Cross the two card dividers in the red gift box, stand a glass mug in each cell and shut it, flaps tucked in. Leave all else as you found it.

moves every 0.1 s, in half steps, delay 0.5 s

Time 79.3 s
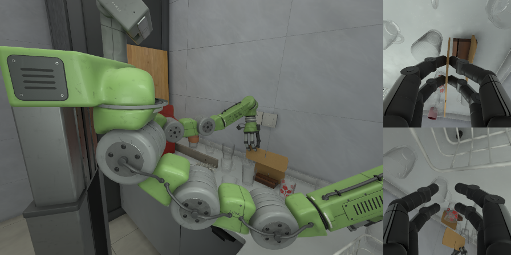C515 R630593363516587547405526485024t518480647i518520647m482520647r482480647e548569335 L591587482512595473572511569000t518508646i518493647m482492647r482507647e516551466

hold
hold
hold
hold
hold
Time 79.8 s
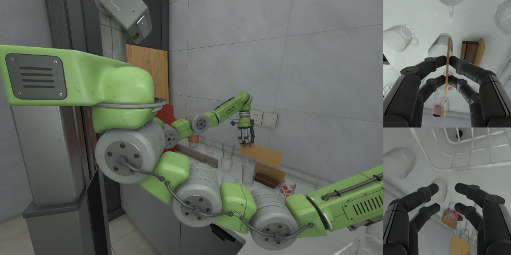C515 R630593363517587547405527485024t518480647i518520647m482520647r482480647e548570335 L581580479512595472571511569000t518508646i518493647m482492647r482507647e509547464

hold
B500500503
B502498513
B506496528
B509495542
B510494554
R498500501 B512493563
B514492569
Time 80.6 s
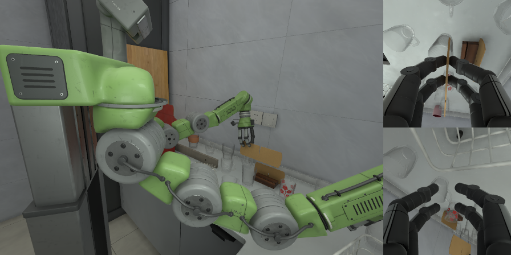C515 R630593363517587547405527485024t518480647i518520647m482520647r482480647e548570335 L581580480511595472571512569000t518508646i518493647m482492647r482507647e509547464

B514492572
B514492572
B513492568
B512492562
B510494554
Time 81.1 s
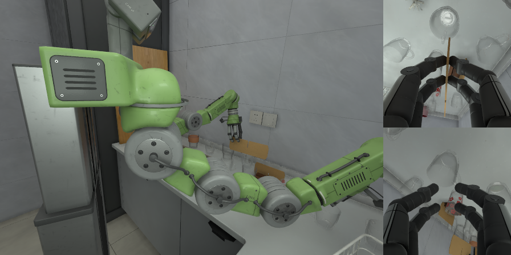C515 R635593394508587549409527469024t518480647i518520647m482520647r482480647e559570353 L567580501516595474559512580000t518508646i518493647m482492647r482507647e499547473

R496496498500500500500 B508495542
B506497528
B503498513
hold
hold
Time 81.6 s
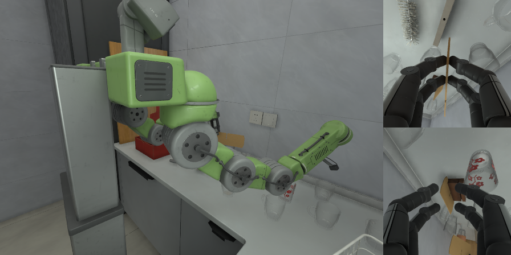C515 R633593443495587550420527446024t518480647i518520647m482520647r482480647e571570383 L540580528522595479536512593000t518508646i518493647m482492647r482507647e481547483

hold
hold
hold
R497516507
R496534515
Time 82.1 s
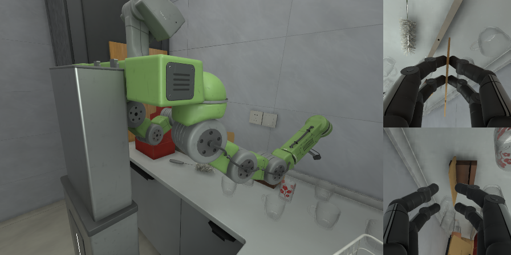C515 R629593460491587549425526439024t518480647i518520647m482520647r482480647e573569394 L528580536524595481527512596000t518508646i518493647m482492647r482507647e474547486

R496548522500502500500
R497554524
R493552522
R490544517 Lm500506498
R487538512
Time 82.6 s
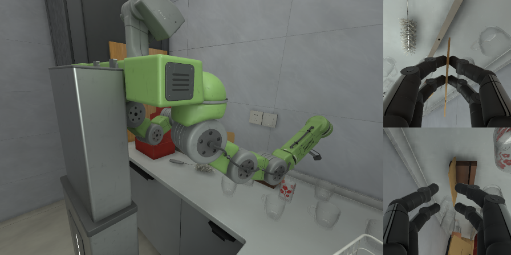C515 R629594460491587549425526439024t518480647i518520647m482520647r482480647e573570394 L529580535524595481527512596000t518508646i518493647m482492647r482507647e474547486

R487534509
R487532509
R489526508
R491514504
hold
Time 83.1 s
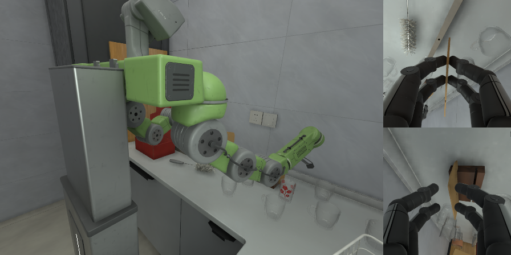C515 R628608466491587549425526440024t518480647i518520647m482520647r482480647e570573396 L529580536524595481527512596000t518508646i518493647m482492647r482507647e474547486

hold
Rt500503500i500497500m500497500r500503500
Rt500505500i500494500m500494500r500505500
Rt500505500r500505500
Rt500505500i500494500m500494500r500505500
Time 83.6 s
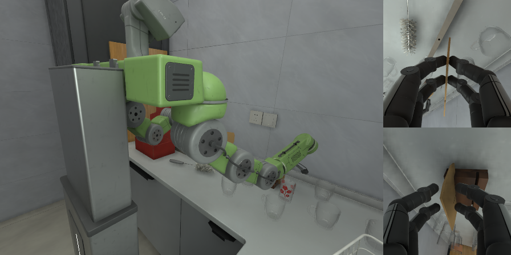C515 R626616469491587549425526440024t518480647i518520647m482520647r482480647e567577397 L529580535524595481527512596000t518508646i518493647m482492647r482507647e474547486

Rt500505500i500494500m500494500r500505500
Rt500505500i500494500m500494500r500505500
Rt500505500i500494500m500494500r500505500
Rt500505500i500494500m500494500r500505500
Rt500505500i500495500m500495500r500506500
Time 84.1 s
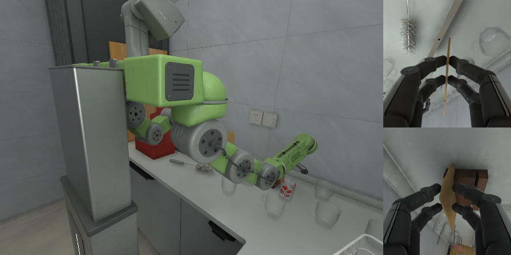C515 R626616469491587549425526440014t518485647i518515647m482515647r482485647e567577397 L529580535524595481527512596000t518508646i518493647m482492647r482507647e474547486

Rt500503498i500496498m500496498r500503498
Rt500505497i500491496m500492496r500508496
Rr500507496
Ri500493496
hold
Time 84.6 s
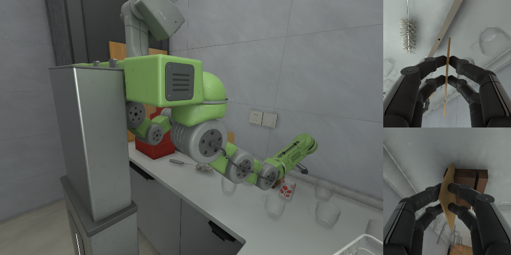C515 R626616468491587549425526440001t518491647i518508648m482508648r482490647e567577397 L529580535524595481527512596000t518508646i518493647m482492647r482507647e474547486

hold
R499498498
R500498500
hold
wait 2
R496496498 L498496497
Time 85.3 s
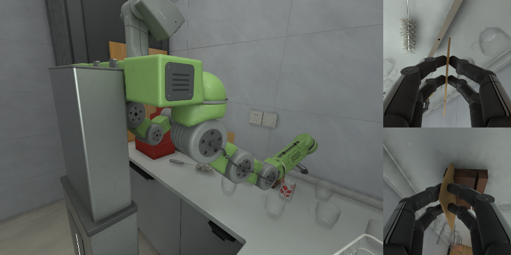C515 R626616469491587549425526440000t518492647i518507646m482507647r482491647e567577397 L529580535524595481527512596000t518508646i518493647m482492647r482507647e474547486

R496488498e501490502 L498488497e502490503
R499476498e501476502 L498476497e502478503
R499464498e501464502 L496464498e502468503
R498454497e501458502 L496456498e503460505
R498450497e502456503 L498452497e503456505
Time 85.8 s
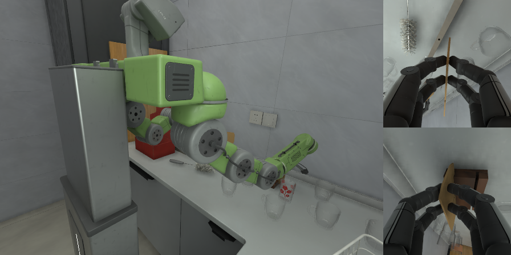C515 R626616469491587549425526440000t518492647i518507646m482507647r482491647e567576397 L529580535524595481527512596000t518508646i518493647m482492647r482507647e474547486

R499456498e502458503 L498456497e503460505
R497464500e501462502 L499462498e502464503
R497466500e500462503 L497466500e502466503
R497466500e501462502 L498466497e502468503
R498464497e501462502 L498464497e502468503
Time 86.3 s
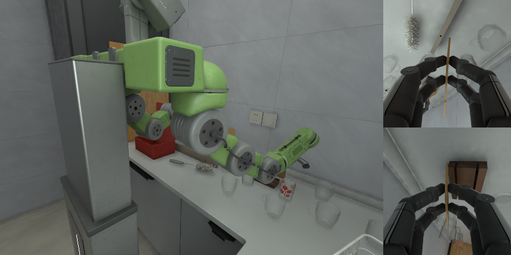C515 R626609469491587549425526440000t518492646i518507646m482507647r482492646e568570397 L528573535524595481527512596000t518508646i518493647m482492647r482507647e474540486

R498462497e501462502 L498462497e502466503
R498464497e501462502 L496466498e502468503
R497466500e500462503 L498466497e502468503
R497464500e500462503 L498464497e503468505
R496466498e501462502 L498466497e503470505
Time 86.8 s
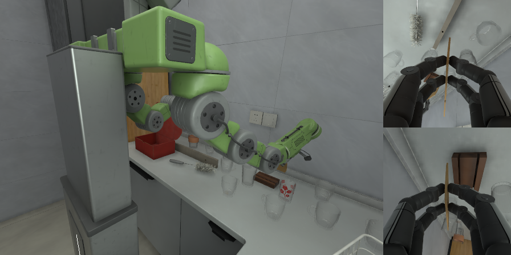C515 R626598469491587549425526440000t518492646i518507646m482507647r482492646e568561397 L529563535524595481527512596000t518508646i518493647m482492647r482507647e474530486

R498462497e501460502 L496464498e503466505
R498462497e501460502 L496464498e502464503
R499462498e501460502 L498462497e503464505
R497464500e501462502 L498464497e503468505
R496466498e501462502 L498464497e503468505
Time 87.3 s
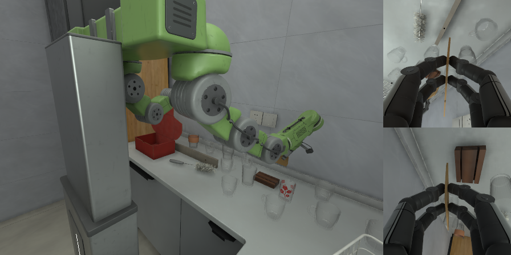C515 R626589469491587549425526440000t518492646i518507646m482507647r482492646e568551397 L529553535524595481527512595000t518508646i518493647m482492647r482507647e474520486

R496464498e501460502 L498464497e503466505
R499462498e501458502 L496464498e503464505
R499462498e501458502 L496464498e503464505
R498466497i500493498m500492496r500505498e501460502 L498466497e503470505
R498476497e498466501 L498476497e503478505
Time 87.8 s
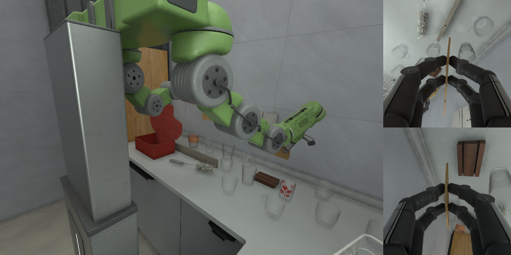C515 R626579469491587549425526440000t518492646i518507646m482507647r482492646e568542397 L529543535524595481527512595000t518508646i518493647m482492647r482507647e474511486

Re500478500
hold
hold
R497496500 Li500506497m500507497r500493497
hold
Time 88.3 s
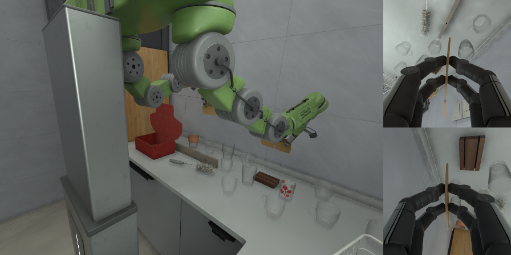C515 R626569469491587549425526440000t518492646i518508647m482507647r482492646e568532397 L529534535524595481527512595000t518508646i518493647m482492647r482507647e474501486

R493494497500502500500 L498496497
R479492495501508502500
R459488495502516503500
R435484492505528507500
R414478490507536510500
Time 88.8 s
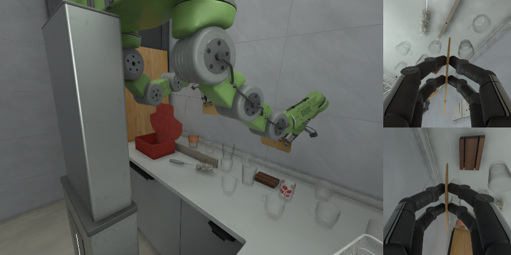C515 R626569469491587549425526440000t518492646i518507647m482507647r482492646e567530397 L529534536524595481527512596000t518508646i518493647m482492647r482507647e474500486

R396476488508542511500
R383472488509546513500
R380472487510548515500
R379472488510550515500
R380472490511550512500
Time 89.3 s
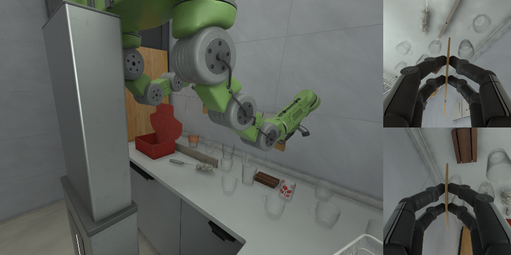C515 R616567468497585552415525454000t518492646i518507647m482507647r482492646e560539394 L529534536524595481527512595000t518508646i518493647m482492647r482507647e474500486

R379472488513550511500
R379472488514550510500e421528472
R380472490514550510500e428522475 L498500494
R380474490515550507500e436514479 L497512482506504498500
R384474489515550507500e445506485 L497530468509510496500e491542470
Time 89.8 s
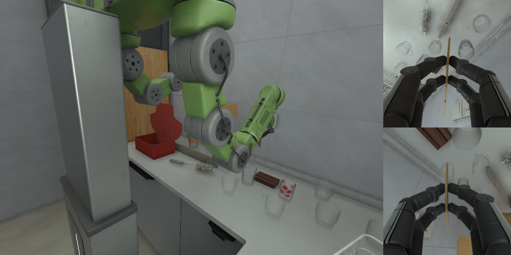C515 R585559465513580558402518498000t518492646i518507647m482507647r482492646e537556386 L528533535524595481527512595000t518508646i518493647m482492647r482507647e474500486

R396476488513544505500e457500494 L497550448513516494500e483562448
R410478491512536504500e466496504 L500562431519522492500e477578430
R431484493510528503500e475496510 L505572413522526489500e470592413
R454488494507520503500e489496508 L510572400525528487500e465600407
R476494497504510502500i500492496e493496510 L517570392525530487500e481556445
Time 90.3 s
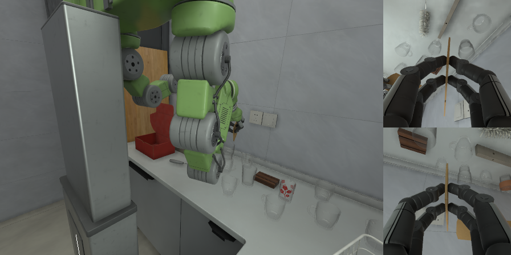C515 R554552462536574557411508546000t518492646i518507647m482507647r482492646e515562378 L528536533524596483529509595000t518508646i518493647m482492647r482507647e474502485

R492498499 L522564389522530487500
R499500498498500501500 L522556396521526485500
L519546410517522486500
L516534432512518489500
L509524454508512494500
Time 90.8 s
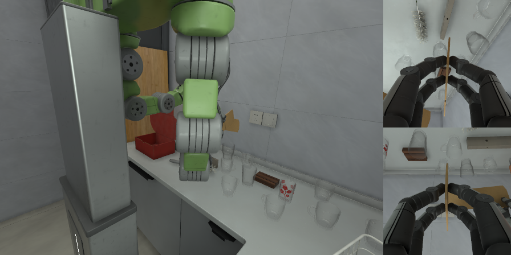C515 R536547460549570552427501568000t518492646i518507647m482507647r482492646e507562377 L529552515531595495547489587000t518508646i518493647m482492647r482507647e466525464

L504512475503508498500
L501504492
hold
hold
hold
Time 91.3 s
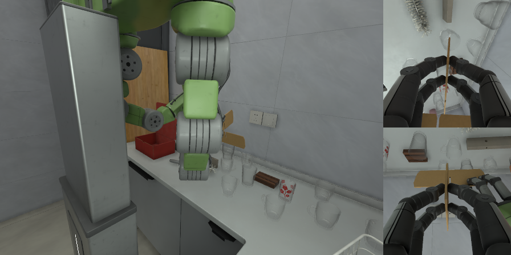C515 R535547460549571551428500569000t518492646i518507647m482507647r482492646e506562379 L536565491542591504563468571000t518508646i518493647m482492647r482507647e456542444

hold
hold
R500500497 L502500499
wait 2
L499498498
hold
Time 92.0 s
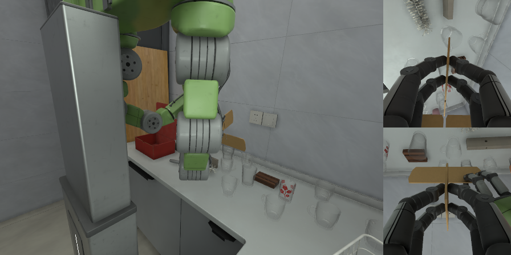C515 R535547460549571551428500569000t518492646i518507647m482507647r482492646e506562379 L536567488543590504565466568000t518508646i518493647m482492647r482507647e455543442

B500501500
B499505500
B497511500
B496518500
B495525499
B494531499
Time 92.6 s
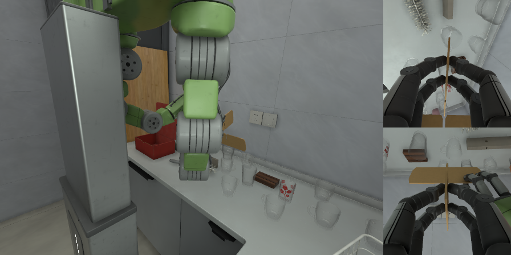C515 R535547460549571551428500569000t518492646i518507647m482507647r482492646e506562378 L537567488543590504565466568000t518508646i518493647m482492647r482507647e455543442

Lt500495498i500505498 B492536499
B491541500
B490546499
B489550499
B488553499
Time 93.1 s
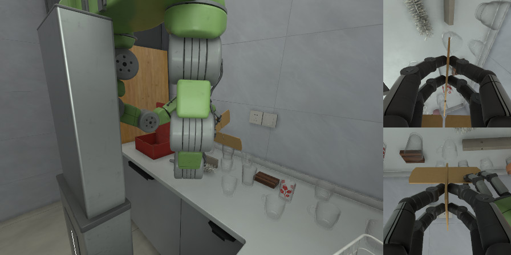C515 R529547463549571551428500569000t518492646i518507647m482507647r482492646e500562382 L531567491542590504565466568000t518508646i518493647m482492647r482507647e449543446

B488556499
B488560499
B487562499
B486564499
B486564499
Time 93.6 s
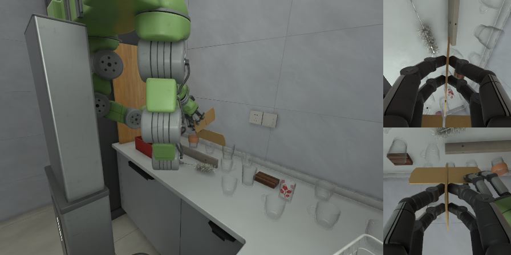C515 R509547475549571551428500570000t518492646i518507647m482507647r482492646e479562394 L511567504542590504565466568000t518508646i518493647m482492647r482507647e429543458

B486564499
B486564499
B487562499
B487560499
B488559499
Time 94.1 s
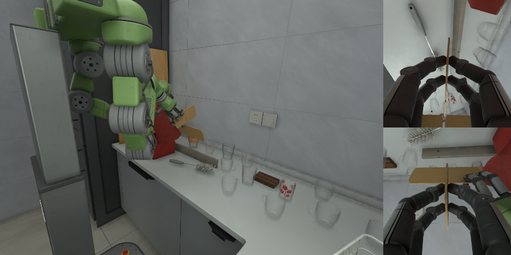C515 R480547493549571550428500570000t518492646i518507647m482507647r482492646e451562412 L482567522543590504566466567000t518508646i518493647m482492647r482507647e400543476

B488556499
B489552499
B490547499
B491543499
B491538499
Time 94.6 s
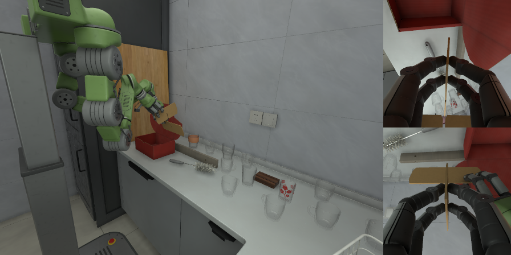C515 R450547512550571550429500570000t518492646i518507647m482507647r482492646e421562431 L452567540543590504566466567000t518508646i518493647m482492647r482507647e371543495

B493533500
B494527500
B496521500
B497515499
B498508500
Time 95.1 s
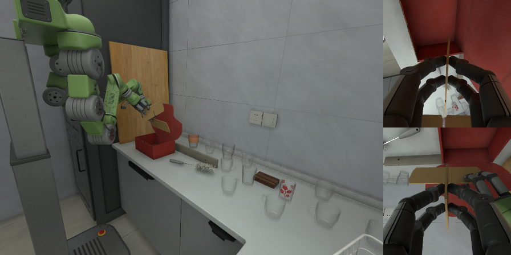C515 R427547527550571550429501570000t518492646i518507647m482507647r482492646e397562446 L429567555543590503566466567000t518508646i518493647m482492647r482507647e347543510

hold
hold
hold
hold
hold
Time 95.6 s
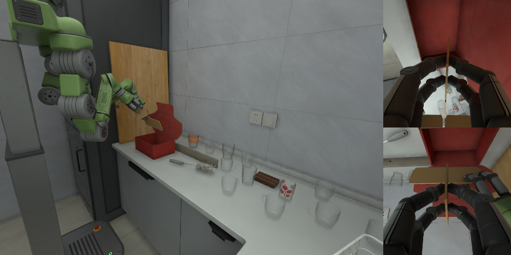C515 R415547534550571550429501570000t518492646i518507647m482507647r482492646e385562453 L417567563543590503566466567000t518508646i518493647m482492647r482507647e335543518

R501516502501502494500
R507530503501502492500t500507497i500488494m500488494r500509496 Lt500492496i500510495m500512494r500488494
R508530501503500493500t500510495i500483491m500483491r500514494 Lt500489494i500515493m500517492r500483491
R508524501502500496500t500511495 Lm500517492
R508520501i500483491r500514494 Li500515493
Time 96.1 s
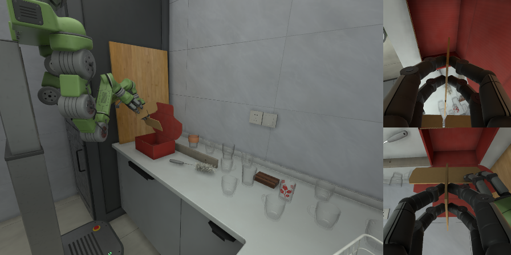C515 R415547534550571550429500570000t518492646i518507647m482507647r482492646e385562453 L417567562543590504566466567000t518508646i518493647m482492647r482507647e335543518

R505518504
R503520505
R503524505
R507532507
R511542509
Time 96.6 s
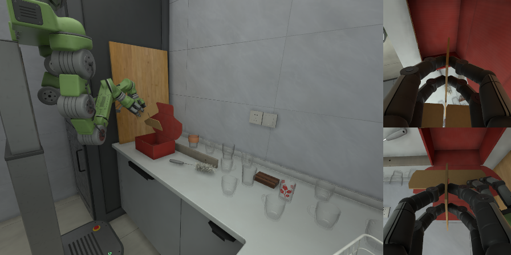C515 R417554535554568550430503571000t518493646i518507646m482506646r482492646e385565448 L417567563543590503566466567000t518507645i518493646m482493647r482507646e335543518

R513546511
R513544511
R511540509
R507534507
R503520505
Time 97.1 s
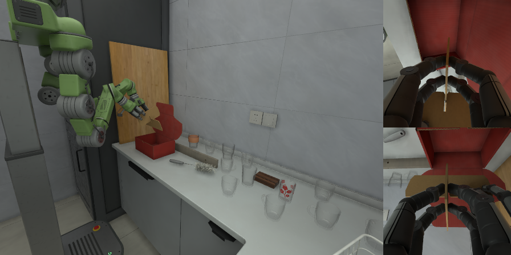C515 R418560537554568550430503571000t518493646i518507646m482506646r482492646e385566445 L417567563543590503566466567000t518507645i518493646m482493647r482507646e335543518

hold
hold
hold
Rt500505498i500491496m500491496r500507497
Rt500499500i500499500m500499500r500501500
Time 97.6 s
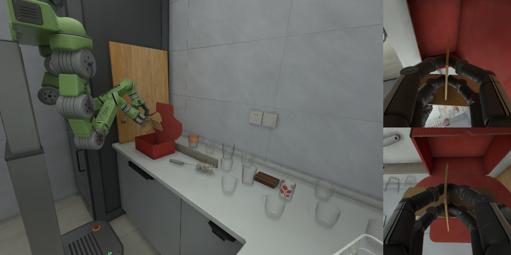C515 R422571540554568550430503571000t518493646i518506646m482506646r482492646e386567442 L417567563543590504566466567000t518507645i518493646m482493647r482507646e335543518

Ri500501500m500501500r500499500
Rt500499500i500502500m500501500r500499500
Rt500499499i500502499m500502499r500498499
Rt500497500i500502500m500502500r500497500
Rt500493500i500508500m500508500r500493500
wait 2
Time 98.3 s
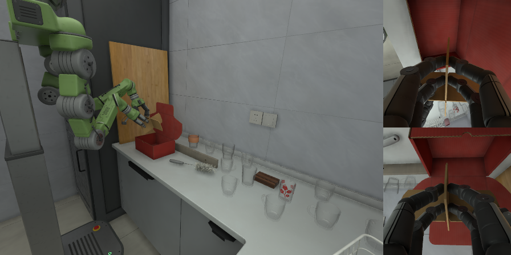C515 R422573541554568550430503571000t518491647i518507647m482507647r482491646e386567441 L417567563543590504566466567000t518507645i518493646m482493647r482507646e335543518

hold
hold
hold
hold
hold
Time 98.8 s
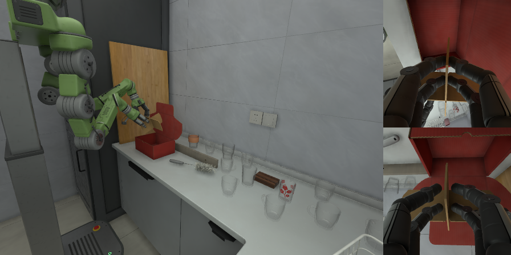C515 R422573541554568550430503571013t518485646i518514646m482514647r482485646e386567441 L417567563543590503566466567000t518507645i518493646m482493647r482507646e335543518

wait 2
R493492490
R482478481
R476464466498500501500t500495500i500504500m500504500r500496500
R478456449497500502500
R509470440493496505500m500504500 L496508505495500503500
R557502435490494507500t500499500 L492524516487500512500
R590524433487492509500 L489542530478498521500
R602530432485492510500 L487558541471498528500
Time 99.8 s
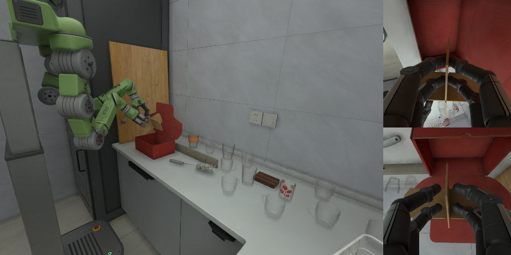C515 R421572539554568550430503571017t518484646i518517647m482517647r482483646e386567441 L417567563543590503566466567000t518507645i518493646m482493647r482507646e335543518

R603532431485492510500 L486558542471498528500
R603534431485492510500 L486544532477498523500
R602532430487492509500e513504522 L488526518486500515500
R601528428487492509500e531502530 L492508506
R601530428485492510500e545498532
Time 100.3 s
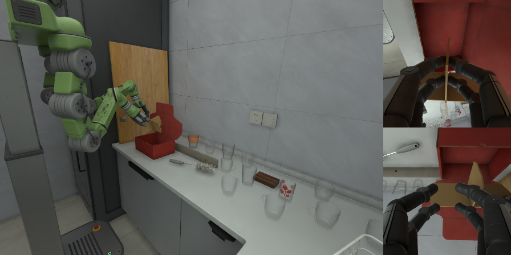C515 R429568523548574548426504568026t518479646i518521647m482521647r482480646e385567433 L415572566535594495568479570000t518507645i518493646m482493647r482507646e338541523

R602530430485492510500e558494530
R603532431484492509500e569492524
R603532431484492509500e577488519
R603532431484492509500e584484514
R603532431484492509500e587478509
